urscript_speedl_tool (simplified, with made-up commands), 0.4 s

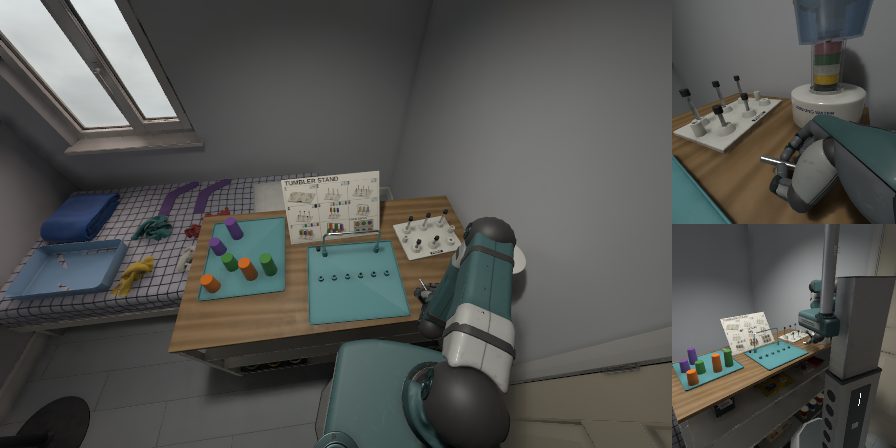R 351 930 397, -23 69 69, 95 0 32, 0, tips 17 36 106, 19 56 108, 7 44 67. Base. Camera 959, 0 79 61, 100 0 0

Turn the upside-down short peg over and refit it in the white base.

speedl(in_tool([0.008, 0.001, -0.003, 0.06, -0.23, -0.14]), a=5)
rq_move(254)
set_thumb([0.000, 0.000, 0.000])
set_index([0.000, 0.000, 0.000])
set_middle([0.000, 0.000, 0.000])
set_base([0.000, 0.000, 0.000])
